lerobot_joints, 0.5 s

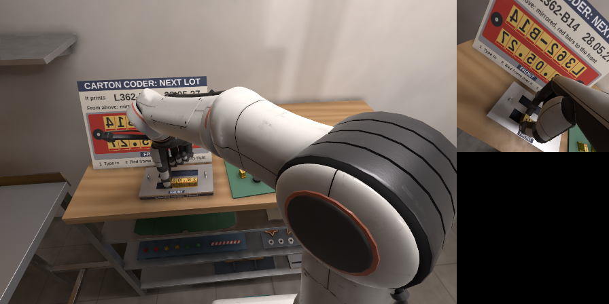R joints -37 6 107 -34 57 31, 503 304 50, -23 -1 -97, 97 2 -23, 10, tips 29 36 178, 30 72 175, 9 62 105, -14 57 94, -31 56 87. Torso joints 381. Base. Camera 24 152 593, 73 -5 -68, -7 -100 0
{"j1.pos": -37.3, "j2.pos": 5.6, "j3.pos": 107.4, "j4.pos": -34.3, "j5.pos": 57.4, "j6.pos": 30.9, "grip.pos": 7, "thumb_x.pos": 29.3, "thumb_y.pos": 36.1, "thumb_z.pos": 178.0, "index_x.pos": 29.6, "index_y.pos": 71.9, "index_z.pos": 175.2, "middle_x.pos": 8.6, "middle_y.pos": 61.9, "middle_z.pos": 105.4, "ring_x.pos": -13.8, "ring_y.pos": 56.9, "ring_z.pos": 93.9, "little_x.pos": -31.0, "little_y.pos": 55.7, "little_z.pos": 87.3, "t1.pos": 381.0, "forward.pos": 0.0, "left.pos": 0.0, "turn_left.pos": 0.0}

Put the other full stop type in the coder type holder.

{"j1.pos": -37.9, "j2.pos": 4.0, "j3.pos": 110.1, "j4.pos": -36.3, "j5.pos": 54.1, "j6.pos": 34.8, "grip.pos": 0, "thumb_x.pos": 30.5, "thumb_y.pos": 49.4, "thumb_z.pos": 175.5, "index_x.pos": 28.0, "index_y.pos": 60.2, "index_z.pos": 170.0, "middle_x.pos": 8.5, "middle_y.pos": 61.2, "middle_z.pos": 105.7, "ring_x.pos": -13.8, "ring_y.pos": 56.9, "ring_z.pos": 93.8, "little_x.pos": -31.2, "little_y.pos": 55.4, "little_z.pos": 87.0, "t1.pos": 381.0, "forward.pos": -0.1, "left.pos": 0.0, "turn_left.pos": 0.0}
